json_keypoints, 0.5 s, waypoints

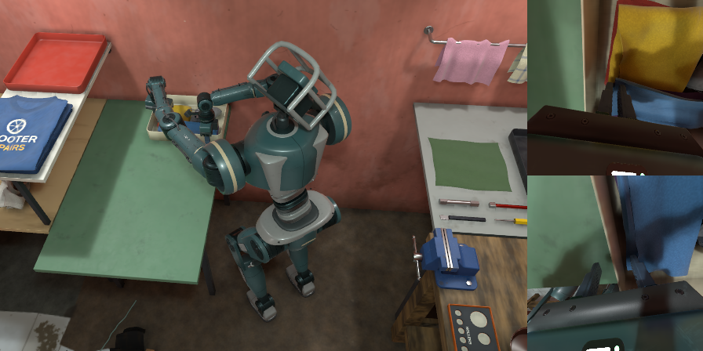R 445 103 826, -11 7 -99, 82 -56 -14, 52. L 660 235 845, 5 9 -99, -65 -76 -10, 10. Base. Camera -816 555 2274, 53 -30 -79, -51 -86 -1
{"right": {"points": [458.9, 93.9, 944.5, 415.8, 122.9, 830.5, 474.6, 82.7, 820.7]}, "left": {"points": [653.7, 224.1, 964.4, 650.4, 223.3, 843.5, 669.8, 246.0, 846.5]}, "base": [0.0, 0.0, 0.000]}

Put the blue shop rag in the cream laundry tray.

{"right": {"points": [459.2, 93.4, 942.9, 415.7, 122.7, 829.2, 474.4, 82.5, 819.0]}, "left": {"points": [655.1, 226.0, 964.6, 650.6, 224.1, 843.3, 674.3, 251.7, 847.6]}}
